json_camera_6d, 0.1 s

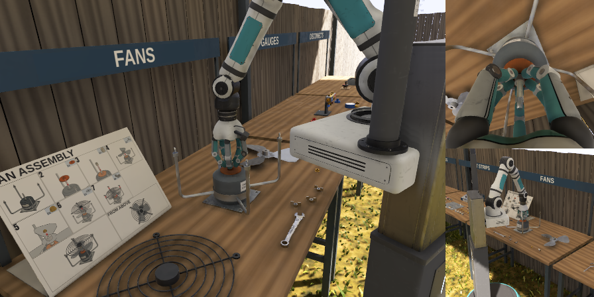R 25 47 998, 6 94 35, -90 -10 42, 21, tips 0 -19 146, 18 -6 146, 11 14 146, -11 14 146, -17 -6 145. Base. Camera 526, -6 -94 -35
{"arm": {"position": [0.025, 0.047, 0.998], "rotation": [-0.425, 0.339, -0.839, -0.904, -0.099, 0.417], "gripper": 0.021, "thumb": [0.000, -0.019, 0.146], "index": [0.018, -0.006, 0.146], "middle": [0.011, 0.014, 0.146], "ring": [-0.011, 0.014, 0.146], "little": [-0.017, -0.006, 0.145]}, "base": [0.000, 0.000, 0.000]}

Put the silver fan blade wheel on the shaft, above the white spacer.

{"arm": {"position": [0.025, 0.047, 0.997], "rotation": [-0.424, 0.339, -0.840, -0.904, -0.099, 0.417], "gripper": 0.026, "thumb": [0.000, -0.021, 0.147], "index": [0.020, -0.006, 0.147], "middle": [0.012, 0.017, 0.147], "ring": [-0.012, 0.016, 0.147], "little": [-0.019, -0.006, 0.146]}, "base": [0.000, 0.000, 0.000]}
